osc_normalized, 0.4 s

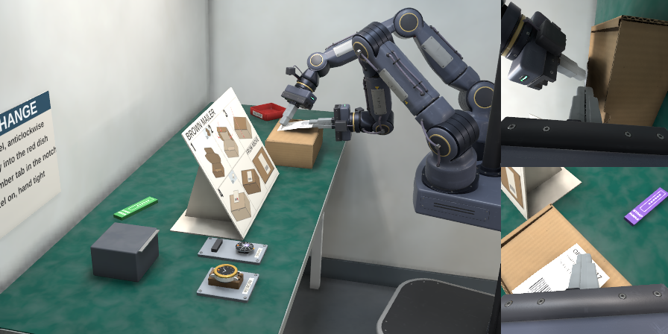R 615 110 101, 26 60 -76, 92 -40 0, 0. L 522 86 103, 96 25 -12, -12 -3 -99, 0. Base. Camera -223 1899 766, 44 -81 -39, -88 -48 0

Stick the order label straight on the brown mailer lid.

[-0.002, -0.001, -0.038, 0.000, 0.000, 0.000, 1.00, 0.000, 0.000, 0.000, 0.000, 0.000, 0.000, 0.99, 0.000, 0.000, 0.000]
